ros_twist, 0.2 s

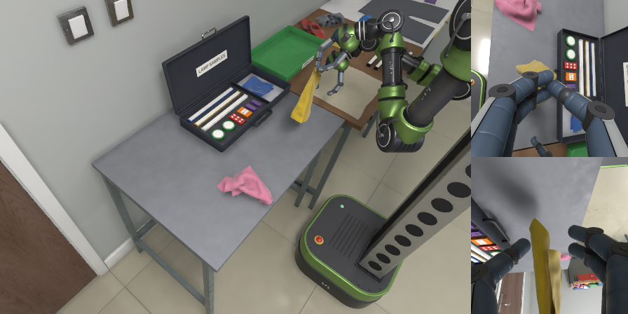R 450 -55 975, -2 53 -85, -100 -3 0, 43, tips 0 -31 145, 12 30 147, -12 29 147. L 444 87 1156, 31 54 -78, 94 -5 34, 0, tips 0 5 145, 12 -4 147, -12 -5 148. Base. Camera 115 1000 1761, 37 -52 -77, -77 -63 5

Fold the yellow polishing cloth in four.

right_twist: {linear: {x: -0.003, y: 0.079, z: -0.009}, angular: {x: -0.04, y: -0.02, z: 0.19}}
right_gripper: {position: 0.044}
right_thumb: {thumb_x: 0.000, thumb_y: 0.000, thumb_z: 0.000}
right_index: {index_x: 0.000, index_y: 0.000, index_z: 0.000}
right_middle: {middle_x: 0.000, middle_y: 0.000, middle_z: 0.000}
left_twist: {linear: {x: 0.000, y: 0.000, z: 0.000}, angular: {x: 0.00, y: 0.00, z: 0.00}}
left_gripper: {position: 0.000}
left_thumb: {thumb_x: 0.000, thumb_y: 0.000, thumb_z: 0.000}
left_index: {index_x: 0.000, index_y: 0.000, index_z: 0.000}
left_middle: {middle_x: 0.000, middle_y: 0.000, middle_z: 0.000}
cmd_vel: {linear: {x: 0.000, y: 0.000}, angular: {z: 0.00}}
